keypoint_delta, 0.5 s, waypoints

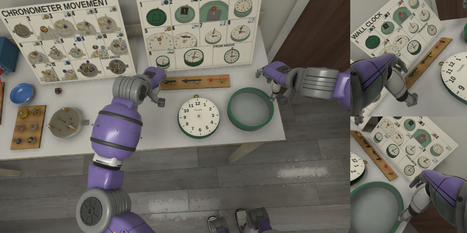R 256 674 332, 0 100 0, -36 0 93, 56, tips 15 -2 125, 15 95 125, 6 44 74, -10 40 66. L -107 677 336, 1 100 0, -31 1 -95, 42, tips 15 -7 121, 15 -85 119, 6 -44 74, -10 -40 66. Base. Camera 777, -7 94 32, 100 8 0

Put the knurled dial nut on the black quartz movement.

R500500500498500504502500496i500501500m500500499r500500500 L462515556533499516464499487t501488485i501510489m500500500r500500500
